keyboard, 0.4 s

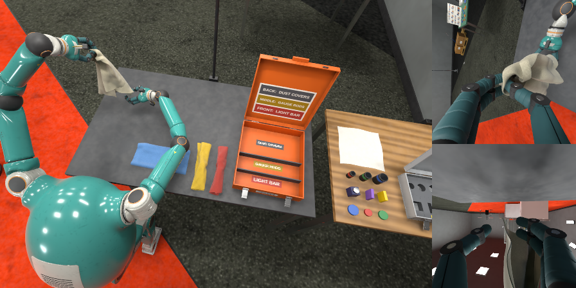R -444 1027 847, -87 37 34, -33 7 -94, 42, tips 0 -30 146, 12 28 147, -12 28 147. L -495 674 786, 24 66 71, 2 72 -69, 0, tips 0 7 146, 12 -5 147, -12 -3 145. Base. Camera 1124, 4 89 46, 100 -5 0

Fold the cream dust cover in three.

R> a7 f2 w3
